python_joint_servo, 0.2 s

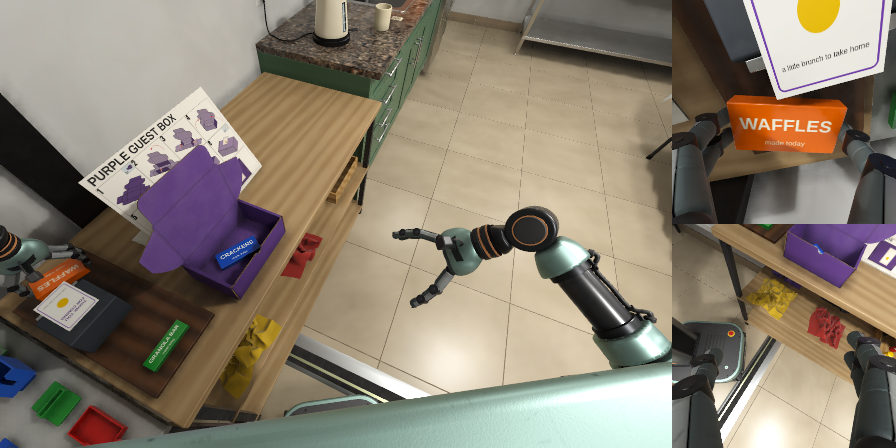R joints -11 45 124 80 -76 18, 405 -182 983, 14 67 -73, 98 1 20, 126, tips 0 -74 145, 12 73 147, -12 73 147. L joints 28 44 55 36 -83 -73, 530 640 877, 9 8 -99, -65 76 0, 104, tips 0 63 145, 12 -59 147, -12 -59 147. Torso joints 780. Base. Head -7 54. Camera 151 14 1532, 57 -8 -82, -12 -99 2
right.servo_j([-0.190, 0.778, 2.165, 1.400, -1.331, 0.321])
right.gripper.move(0.126)
right.move_thumb(0.000, -0.074, 0.145)
right.move_index(0.012, 0.073, 0.147)
right.move_middle(-0.012, 0.073, 0.147)
left.servo_j([0.491, 0.772, 0.963, 0.620, -1.456, -1.274])
left.gripper.move(0.104)
left.move_thumb(0.000, 0.063, 0.145)
left.move_index(0.012, -0.059, 0.147)
left.move_middle(-0.012, -0.059, 0.147)
torso.move(0.780)
base.move(0.000, 0.000, 0.000)
head.move(-0.121, 0.942)

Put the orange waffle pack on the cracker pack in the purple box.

right.servo_j([-0.189, 0.780, 2.165, 1.402, -1.330, 0.321])
right.move_thumb(0.000, -0.074, 0.146)
left.servo_j([0.488, 0.771, 0.964, 0.620, -1.455, -1.274])
left.gripper.move(0.090)
left.move_thumb(0.000, 0.053, 0.147)
left.move_index(0.012, -0.050, 0.148)
left.move_middle(-0.012, -0.050, 0.148)
